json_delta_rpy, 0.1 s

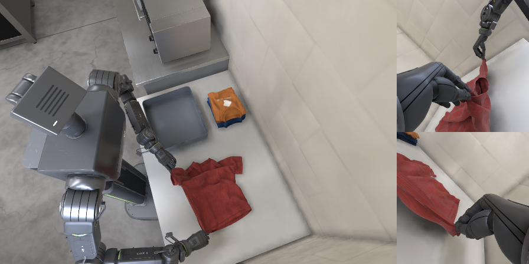R 408 -305 95, 30 16 -94, 84 43 34, 0, tips 13 37 104, 17 42 105, 3 41 107, -10 38 103, -23 40 92. L 253 -12 145, 34 -37 -86, -59 63 -51, 0, tips 14 -38 105, 19 -45 106, 2 -39 106, -10 -38 102, -23 -40 91. Base. Camera 441 -277 1208, -4 40 -92, 100 -1 -5

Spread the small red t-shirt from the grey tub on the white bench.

{"right": {"position": {"x": -4.9, "y": -2.9, "z": -7.5}, "rotation": {"roll": -0.7, "pitch": 0.2, "yaw": -0.5}}, "left": {"position": {"x": -4.2, "y": -2.6, "z": -4.2}}}
